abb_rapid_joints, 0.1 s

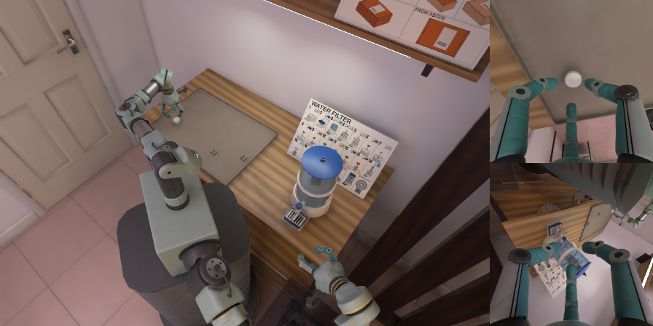R joints 60 78 -42 119 -75 91 103, 354 -248 299, -1 76 -64, -1 64 76, 40, tips 0 -28 147, 24 14 147, -24 14 147. L joints 115 116 -110 72 -135 108 -122, 113 765 74, 0 0 -100, 70 -72 0, 48, tips 0 32 146, 28 -16 147, -28 -16 146. Torso joints 343. Base. Camera 57 -494 1268, 20 55 -81, 94 -35 -2
T_ROB_R: MoveAbsJ [60.1,78.4,-42.2,118.9,-74.7,91.0,102.9], vmax, fine, tool0;
T_ROB_R: g_MoveTo 40.2;
T_ROB_R: Set_thumb [0.0,-28.3,146.6];
T_ROB_R: Set_index [24.4,13.7,146.8];
T_ROB_R: Set_middle [-24.1,14.1,146.8];
T_ROB_L: MoveAbsJ [114.5,115.8,-110.0,72.3,-135.2,107.9,-121.9], vmax, fine, tool0;
T_ROB_L: g_MoveTo 47.9;
T_ROB_L: Set_thumb [0.0,31.9,146.2];
T_ROB_L: Set_index [27.8,-16.0,146.7];
T_ROB_L: Set_middle [-27.6,-15.9,146.5];
Set_torso [342.5];
Set_base [0.0,0.0,0.0];

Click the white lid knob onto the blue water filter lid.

T_ROB_R: Set_thumb [0.0,-29.0,147.4];
T_ROB_R: Set_index [24.4,13.6,146.8];
T_ROB_R: Set_middle [-24.7,13.7,146.9];
T_ROB_L: MoveAbsJ [114.4,116.0,-109.9,73.0,-135.2,108.1,-121.5], vmax, fine, tool0;
T_ROB_L: Set_thumb [0.0,32.1,146.2];
T_ROB_L: Set_index [27.9,-15.9,146.6];
T_ROB_L: Set_middle [-27.4,-16.5,146.6];
